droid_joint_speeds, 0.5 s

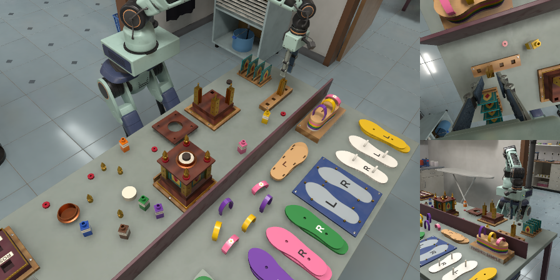R joints -28 53 18 61 -15 68 44, 545 383 939, 0 0 -100, 1 -100 0, 38. Torso joints 354. Base. Camera 1030 -713 1746, -41 52 -75, 73 68 6

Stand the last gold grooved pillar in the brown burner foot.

[0.01, 0.11, 0.00, 0.07, -0.04, -0.18, 0.04, 0.73, 0.000, 0.000, 0.000, 0.000]
